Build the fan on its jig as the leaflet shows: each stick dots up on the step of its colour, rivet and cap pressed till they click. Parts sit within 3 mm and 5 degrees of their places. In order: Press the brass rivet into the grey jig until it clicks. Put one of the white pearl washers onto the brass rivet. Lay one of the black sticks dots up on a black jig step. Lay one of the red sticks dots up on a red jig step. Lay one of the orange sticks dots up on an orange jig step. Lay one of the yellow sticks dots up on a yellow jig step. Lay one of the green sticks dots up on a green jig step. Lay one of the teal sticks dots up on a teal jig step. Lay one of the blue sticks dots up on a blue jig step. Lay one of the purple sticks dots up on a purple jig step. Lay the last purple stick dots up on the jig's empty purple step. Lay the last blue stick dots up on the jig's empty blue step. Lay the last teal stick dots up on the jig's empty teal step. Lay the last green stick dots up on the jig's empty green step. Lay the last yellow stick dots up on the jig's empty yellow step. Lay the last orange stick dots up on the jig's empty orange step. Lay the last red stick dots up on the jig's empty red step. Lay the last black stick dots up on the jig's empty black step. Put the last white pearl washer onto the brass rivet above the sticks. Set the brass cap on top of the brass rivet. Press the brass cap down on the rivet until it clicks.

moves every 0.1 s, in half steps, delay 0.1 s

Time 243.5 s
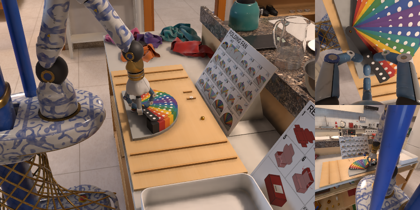C532 R479674528507599510589498454025t500480632i520512634m484507632e423550526

hold
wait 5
R500496500
R500492500
R500490500
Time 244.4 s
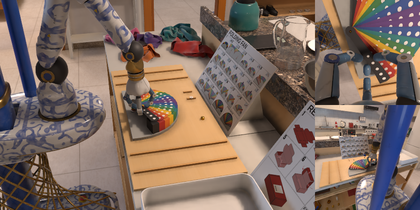C532 R479674528507599509589498454025t500480632i520512634m484507632e423550526

R500490500
hold
hold
hold
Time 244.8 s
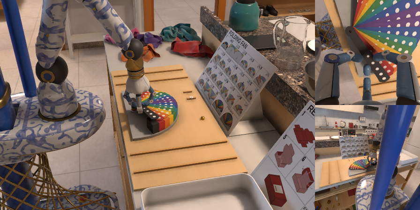C532 R479672528507599509589498454025t500480632i521512634m484507632e421549526

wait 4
R500502500499500498500
R500506500499500496500
R500506500i490492493m504504499
R500506500499502498500
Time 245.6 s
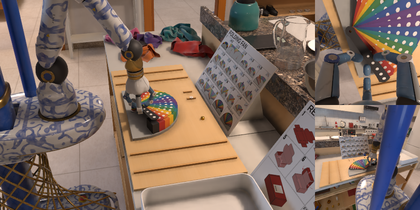C532 R479673528508599509589497454025t500480632i521512634m484507632e421549526

R500506500
R500504500500500500500i489491492
R500502500
hold
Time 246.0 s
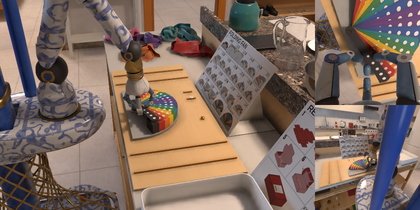C532 R479674528509599509588496453025t500480632i521512634m484507632e422549526

hold
Rt500503498i488490491m505504498
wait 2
Rt500504498i487489490m506503498
Ri486489489m507503498
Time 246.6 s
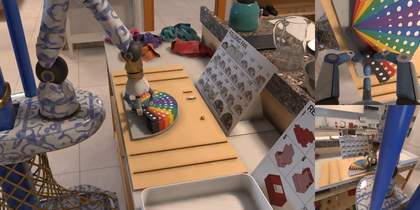C532 R479675528509599509588496453025t500480632i521512634m484508631e422549526

Rt500505498
Rm508503498
Ri486488488
hold
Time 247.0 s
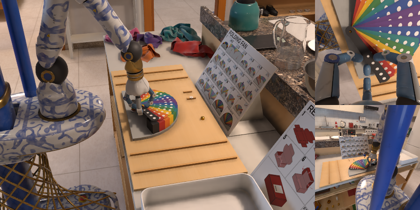C532 R479675528509599509588496453025t500480632i521512634m484507632e422549526

R500502500
Rt500504498i487489490m506504498
R500502500
R500502500i488490490
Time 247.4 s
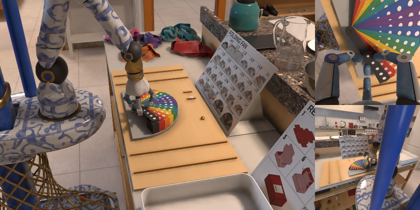C532 R480675528509599509588496453025t500480632i521512634m485507632e422550526

Rt500503498m505504498
Ri488490491
hold
hold
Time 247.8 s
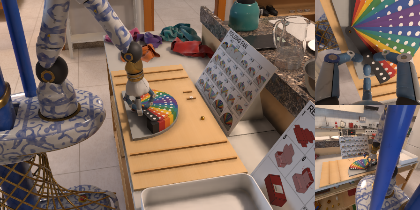C532 R480675528509599509588496453025t500480632i521512634m485507632e423550526

R500502500t500502499i493495495m503502499
Rt500500501i499500500m500500501
Rt500499500i501500500m499501500
R497500499t500498500i502501500m498501500
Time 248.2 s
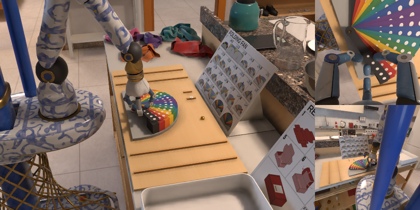C532 R480675528509599509588496453025t500480632i521512634m484507632e423550526

Rt500497500i503501500m497502500
R497498499t500495500i504502500m494504500
R503488501500498500500t500494500i503502499m493505500
R512476508498496501500i501501499
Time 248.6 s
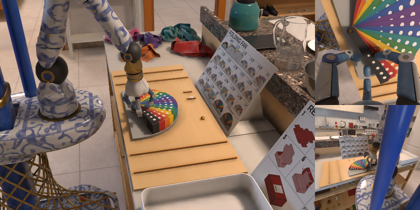C532 R479675528509599509588496453034t500475632i524513634m480510632e423550526

R539474530496486501500
R567478554496476501500m499501501
R591486573494468502500
R603494583492462503500
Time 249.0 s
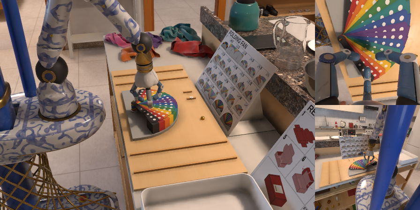C532 R490670537507600507594496466040t500472632i525514633m476513632e425550528

R609500587494460502500
R610502589494458502500
R607508586494460502500
R603518583496462501500
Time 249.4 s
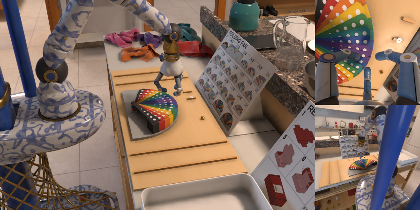C532 R513670556502600502600498496040t500472632i525514633m476513633e444559536

R590536571498468501500
R570550557498474501500
R542542533499484498500
R518526515
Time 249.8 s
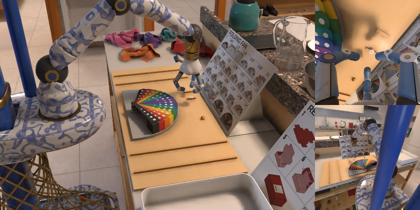C532 R530678571499600500598501518040t500472632i525514633m476514633e462576544

R505512502501498497500
hold
hold
hold
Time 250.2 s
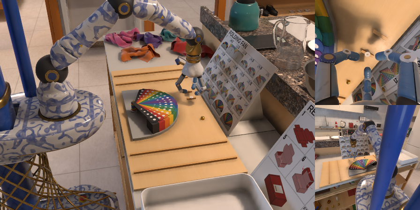C532 R531680572500600500598500520040t500472632i525514633m476514633e465579545

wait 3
R500502500t500506501i495497500m505497500
R500506500t500511501i490495500m509495500
R500512500t500504499i494497497m506497497
R500516500t500499500i499499500m502499500
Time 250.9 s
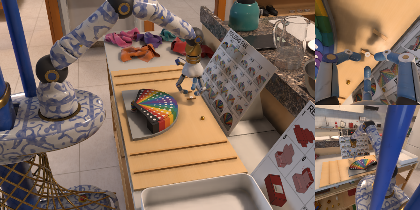C532 R531681572500600500598500520030t500477633i521512633m480511633e465579545

R500516500t500502500i497498500m503499500
R500516500t500502500
R500516500t500504500
R500514500t500504497i494497496m506496496
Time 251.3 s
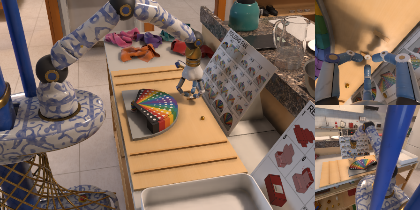C532 R531685572500600500598500520022t500480633i516509633m484509633e466581545

R500510500t500510494i487493490m513492490
R500508500t500499500i499500500m500499500
Rt500502499i497498499m503498499
Rt500496504i507504506m493505506
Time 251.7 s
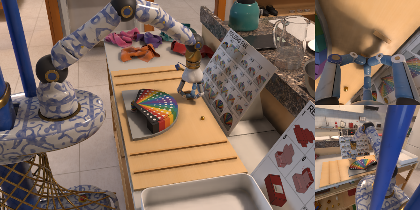C532 R532687572500600500598500520005t500487629i508505627m492504627e467582546

hold
Ri505503503m495503503
Ri504502502
hold
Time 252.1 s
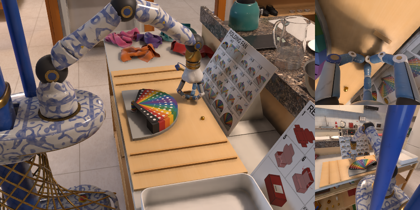C532 R532687572500600500598500520016t500483632i514508632m486508632e467582546

Ri501500500
Rt500504501i496498500m503498500
Rt500505501m504498500
Ri496498500m504498500
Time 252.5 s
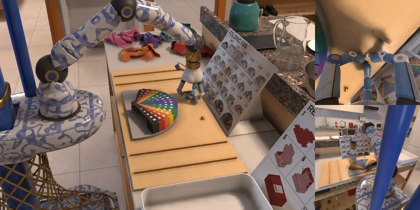C532 R531687572500600500598500520015t500485632i514508633m487508633e467582546

Rt500504500i496497500m504497500
Rt500504500i499500500m504497500
Rt500504500m501500500
Rt500504500i500501499m500501499
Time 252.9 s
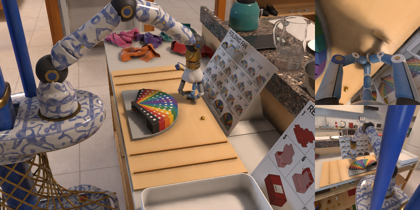C532 R532687572500600500598500520007t500491632i512506633m490505634e467582546

Ri499500499m502500499
Rt500501499i496498498m505498497
Rt500501498i494497497m507496496
R497496499
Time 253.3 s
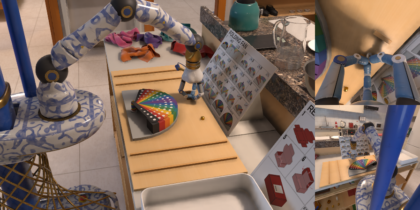C532 R532687572500600500598500520005t500494632i512506632m490505633e467582546

R495482498500498500500
R485460493500494500500t500501499i496498498m505498497
R464432483500488500500
R439420474500480500500
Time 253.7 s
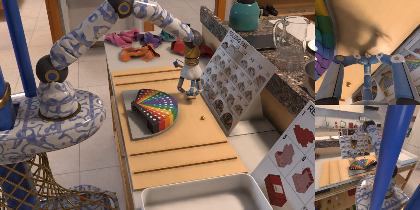C532 R529681570500600500597500523001t500493631i509505632m493504632e465578545

R411436461498472501500m504498498
R390462451499464503500
R378482447501460502500i496498498
R372494443501458502500t500502499
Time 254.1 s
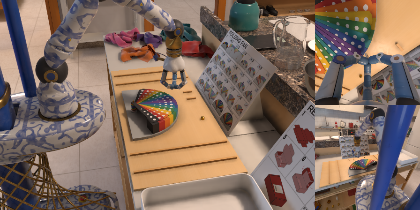C532 R509669561501600500589499545001t500493631i509505632m494504632e448562537

R368498442499456503500
R372502443500458504500
R385506449500462504500
R408508459499470503500
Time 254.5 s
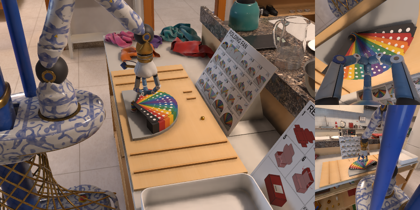C532 R481669548501600501571499570001t500493631i509505632m494504632e427551531

R444510476499482503500
R475510490499492503500
hold
hold
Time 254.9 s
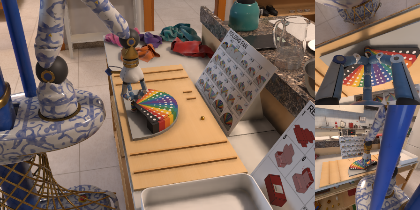C532 R471672544501600500562499578001t500493631i509505632m494504632e418548529

R499500498
hold
R500500500
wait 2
R503488501
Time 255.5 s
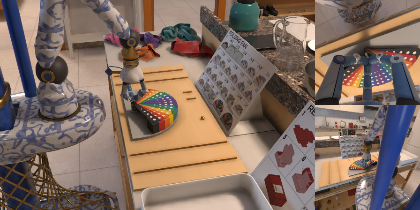C532 R471672544500600500562500578001t500493631i509505632m494504632e418548529

R508478504500498500500t500499500i499500498m500500498
R528470511500494500500t500488502i508505500m490506500
R551464522500490500500t500479502i516509501m482511501
R571466531500486500500t500478502i517510501m481511501
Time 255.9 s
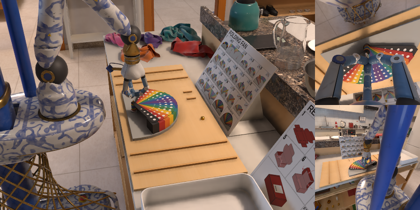C532 R474667545500600500561500579005t500490632i510506631m492505631e417548529

R582470538500482500500i512507501
R590472541500480500500
R592472541500482500500
R592472541501482497500t500500499
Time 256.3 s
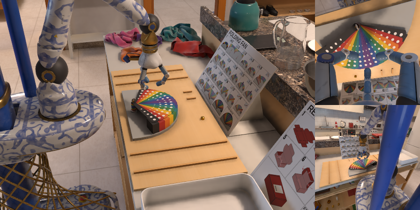C532 R491660553499600500550501587046t500469634i526515633m474515632e428551531

R590474541501482497500
R587474538501482497500
R577476535501484497500
R555482527500488500500
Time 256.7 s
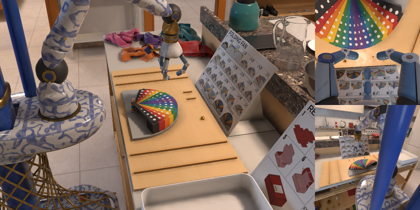C532 R511654562499600500538500593047t500469633i527516633m473516632e442558533

R533490515499492498500
R515496505
hold
R500500500502500499500
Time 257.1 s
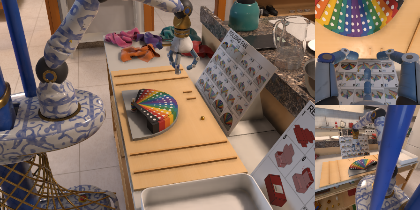C532 R519651566500600499532501595047t500469633i527516633m473516632e449562535

hold
hold
hold
hold
R477504489500506500500t500504500i496497500m504497500
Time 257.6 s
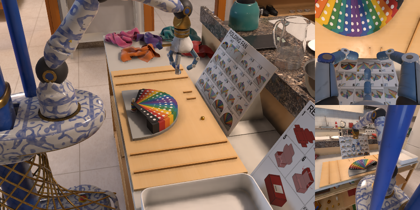C532 R519651566500600500532500595047t500469633i527516633m473516632e449562534

R452510479500510500500
R425514466500514500500i496498500m504498500
R405518456500520500500t500503499i498499499
R395520454500522500500t500506498i494497497m505497497
